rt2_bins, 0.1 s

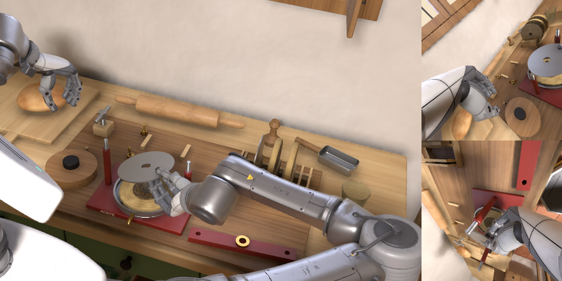R 538 -42 134, 51 86 4, 7 0 -100, 0, tips 17 42 134, 27 57 135, 7 57 135, -11 56 130. L 589 236 224, 0 0 -100, -90 43 0, 30, tips 15 -28 134, 25 -74 135, 6 -74 135, -11 -74 131. Base. Camera -257 -379 929, 75 21 -62, 33 -94 7

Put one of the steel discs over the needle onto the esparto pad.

0 128 128 126 128 128 128 255 128 128 128 128 128 128 128 128 128 128 128 128 128 128 128 128 128 128 182 128 128 128 128 128 128 128 128 128 128 128 128 128 128 128
